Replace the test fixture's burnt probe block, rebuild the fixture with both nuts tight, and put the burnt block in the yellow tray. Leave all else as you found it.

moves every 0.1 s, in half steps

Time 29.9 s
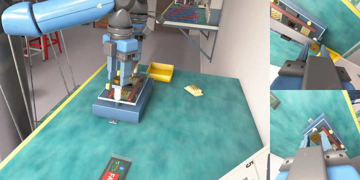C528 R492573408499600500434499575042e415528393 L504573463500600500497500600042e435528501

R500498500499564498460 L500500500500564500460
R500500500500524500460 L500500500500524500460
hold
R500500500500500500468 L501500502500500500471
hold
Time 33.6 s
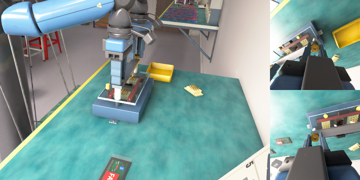C528 R492573408500600500515500599028e415528393 L504573463500600500575500566028e435528501

R499498503500476500500 L501498502500476500500
hold
hold
hold
hold
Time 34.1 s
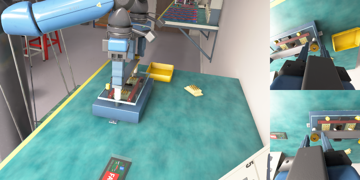C528 R492573409500600500505500600042e415528393 L504573463500600500567500574042e435528500

hold
hold
R500500500500546500500 L499500498500546500500
R500500500500592500500 L498500501500592500500
R500500500500608500500 L498500501500608500500
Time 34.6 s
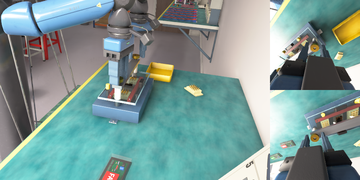C528 R492573408500600500547500588042e415528393 L504573463500600500592500538042e435528500

R500500500500610500500 L500500500500610500500
R500500500500610500500 L500500500500610500500
R500500500500610500500 L500500500500608500500
R500500500500608500500 L500500500500608500500
R500500500502608499500 L500500500500610500500
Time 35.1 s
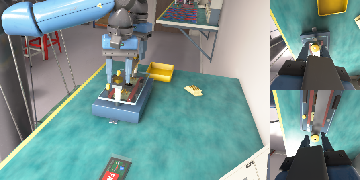C528 R492573408500600500599500515042e415528393 L504573463500600500586500449042e435528500

R500500500502610499500 L500500500500610500500
R497498499500610500500 L500500500500610500500
R497498499500608500500 L500500500500610500500
R500500500500608500500 L500500500500608500500
R500500500500608500500 L500500500500608500500
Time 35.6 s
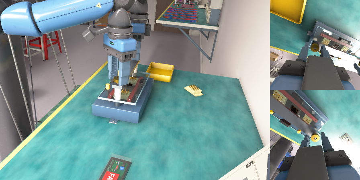C528 R492573408500600500555500416042e415528393 L504573463500600500489500401042e435528500

R500500500500602500460 L500500500500600500460
R500500500502564499460 L500498500500562500460
R500500500502524499460 L500498500500524500460
R500500500500504500500
R500500500500500500470 L500500500500500500471
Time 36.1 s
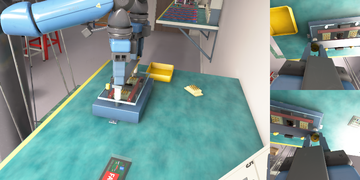C528 R492573408500600501518501402029e415528393 L504573463500600500452500413029e435528500

hold
hold
hold
hold
R501500502500452500500 L500500500500454500500
R501500502498406501500 L500500500500408500500
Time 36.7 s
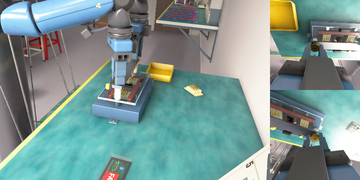C528 R492573408500600501542501409029e415528393 L504573463500600500474500403029e435528500

R501500502498392501500 L500500500500392500500
R500500500500392500500 L500500500500390500500
R500500500500390500500 L500500500500390500500
R500500500500390500500 L500500500500390500500
R500500500500390500500 L500500500500390500500
